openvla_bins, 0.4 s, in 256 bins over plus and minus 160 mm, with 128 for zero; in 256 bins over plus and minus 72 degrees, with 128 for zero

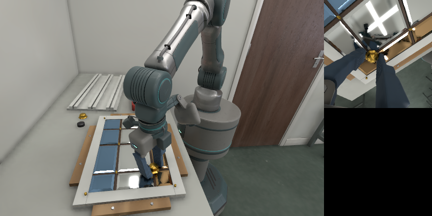R -14 157 484, 5 80 59, 66 -47 58, 33. Base. Camera 405, 8 -88 -48

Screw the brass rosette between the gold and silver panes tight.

119 126 130 135 53 88 94 128 128 128
